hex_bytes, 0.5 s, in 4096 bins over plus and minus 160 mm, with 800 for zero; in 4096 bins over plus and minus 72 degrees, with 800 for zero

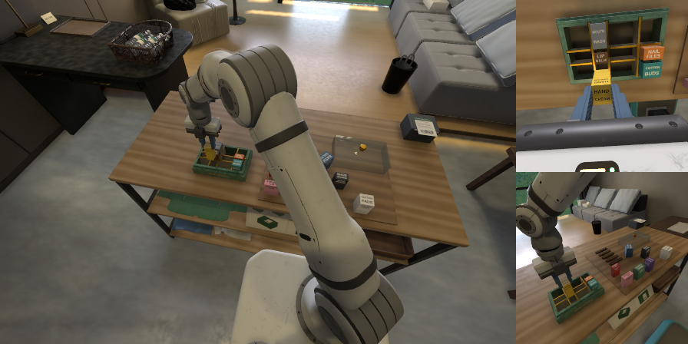R -184 610 550, 0 100 0, 98 0 -20, 26. Base. Camera 770, 0 82 57, 100 0 0

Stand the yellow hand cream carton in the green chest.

804801A8280280D800C95800800800
